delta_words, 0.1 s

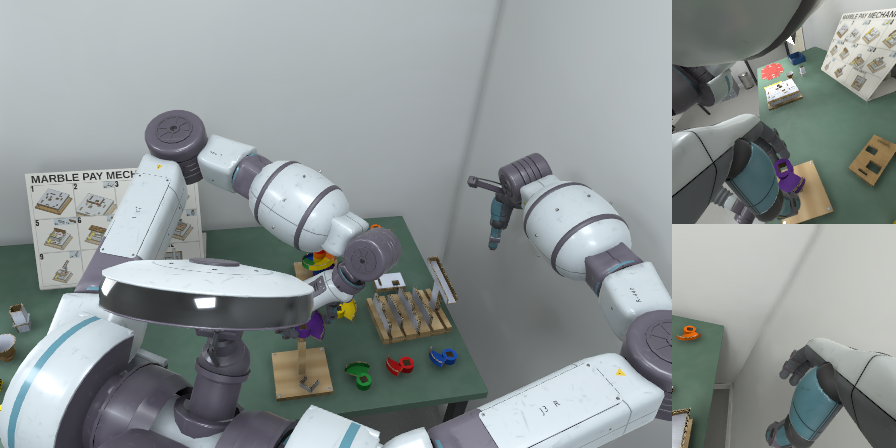R 430 750 994, 0 100 -1, 38 1 92, 73, tips 22 11 153, 34 105 154, 9 105 155. L -16 806 730, 4 98 22, 95 -10 28, 55, tips 23 -20 153, 34 -95 155, 9 -95 154. Base. Camera 979, 3 60 80, 100 -5 0

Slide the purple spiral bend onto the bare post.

R right 0 open 1t499500500m500500500 L down 6 away 1 cw 1 close 15t501488498i499505499m500506499 B500500500
